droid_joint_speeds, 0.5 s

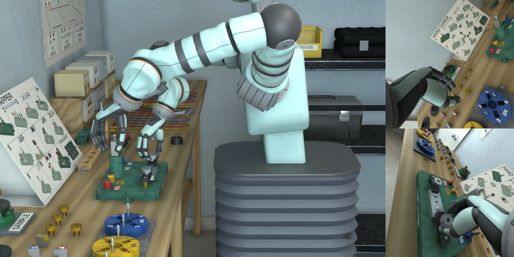R joints 88 38 -87 127 65 -78 100, 360 35 67, -1 0 -100, 74 67 -1, 21, tips 13 23 105, 21 56 106, 5 57 105. L joints 38 129 -46 114 148 -39 -17, 397 451 217, 0 0 -100, -94 34 0, 19, tips 13 -23 105, 20 -55 105, 5 -55 105. Torso joints 254. Base. Camera 133 1800 617, 6 -96 -26, -100 -6 -1

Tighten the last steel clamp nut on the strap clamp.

[0.42, -0.51, -0.21, -0.23, 0.95, -1.12, 2.16, 0.93, 0.000, 0.000, 0.000, 0.000, 0.000, 0.000, 0.000, 0.000, 0.000, 0.00, 0.01, 0.01, 0.01, 0.00, 0.00, 0.01, 0.76, 0.000, 0.000, 0.000, 0.000, 0.000, 0.000, 0.000, 0.000, 0.000, -0.002, 0.000, 0.000, 0.000]
